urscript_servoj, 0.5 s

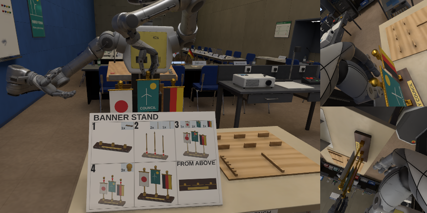R joints -10 53 20 89 -53 100 -76, 407 -428 293, 23 91 33, -10 36 -93, 104, tips 9 -10 133, 25 112 135, 7 113 135, -11 113 131. L joints 119 18 -106 78 -54 104 -3, 487 -46 352, 0 0 -100, 30 -96 0, 21, tips 15 -31 134, 25 -68 135, 7 -68 136, -11 -63 132. Torso joints 788. Base. Camera 1476 -156 509, -94 16 -31, 16 99 2
servoj([-0.1717, 0.9205, 0.3538, 1.5456, -0.9273, 1.7501, -1.3310]) # right
rq_move(0) # right
set_thumb([0.009, -0.010, 0.133]) # right
set_index([0.025, 0.112, 0.135]) # right
set_middle([0.007, 0.113, 0.135]) # right
set_ring([-0.011, 0.113, 0.131]) # right
servoj([2.0798, 0.3188, -1.8416, 1.3602, -0.9466, 1.8101, -0.0576]) # left
rq_move(203) # left
set_thumb([0.015, -0.031, 0.134]) # left
set_index([0.025, -0.068, 0.135]) # left
set_middle([0.007, -0.068, 0.136]) # left
set_ring([-0.011, -0.063, 0.132]) # left
set_torso([0.788])
set_base([0.000, 0.000, 0.0000])

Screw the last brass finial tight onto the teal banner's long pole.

servoj([2.0838, 0.3144, -1.8393, 1.3606, -0.9754, 1.8091, -0.0958]) # left
rq_move(208) # left
set_thumb([0.015, -0.030, 0.134]) # left
set_index([0.025, -0.060, 0.135]) # left
set_middle([0.007, -0.070, 0.135]) # left
set_ring([-0.011, -0.055, 0.131]) # left
